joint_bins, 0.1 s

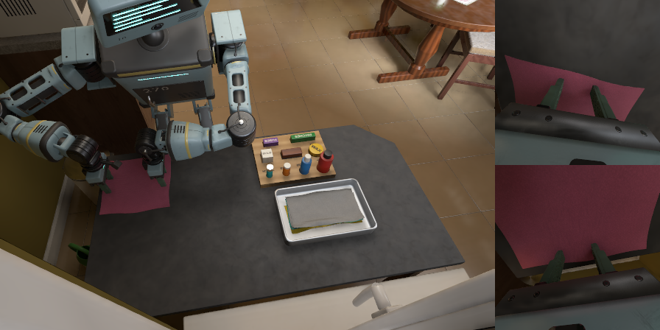R joints 103 67 -88 132 -109 83 -22, 377 -283 14, 0 -1 -100, 100 -3 0, 52. L joints 107 1 -92 99 73 -90 5, 387 -78 14, 0 -1 -100, 100 -4 0, 51. Torso joints 295. Base. Camera 1035 144 925, -57 9 -81, 18 98 -1

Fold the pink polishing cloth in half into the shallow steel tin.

128 128 128 128 128 128 128 112 128 128 128 128 128 128 128 112 128 128 128 128
